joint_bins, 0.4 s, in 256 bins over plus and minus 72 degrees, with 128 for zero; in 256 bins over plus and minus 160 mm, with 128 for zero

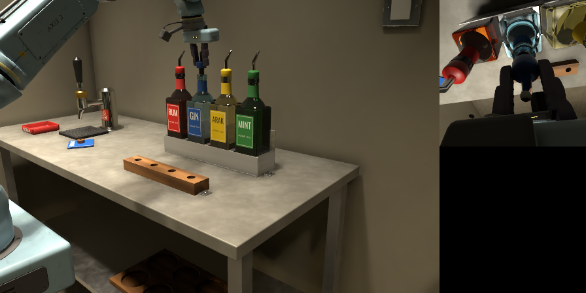R joints -11 46 2 49 -31 92 -14, 717 137 286, 14 0 -99, 1 -100 0, 27. Torso joints 482. Base. Camera -39 -625 343, 71 64 -28, 67 -75 -1

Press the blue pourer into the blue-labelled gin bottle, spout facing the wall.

128 129 129 135 131 118 133 61 128 128 128 128
